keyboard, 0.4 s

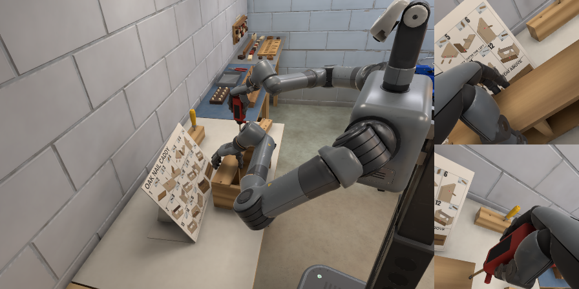R 41 586 1101, -5 100 4, -77 -7 63, 35, tips 13 19 123, 26 69 125, 6 72 125, -14 65 121. L -12 754 947, 1 100 8, 94 2 -35, 80, tips 17 2 123, 28 -95 125, 6 -95 124, -17 -96 121. Base. Camera 892, -5 57 82, 100 8 0

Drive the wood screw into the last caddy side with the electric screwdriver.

R> x15
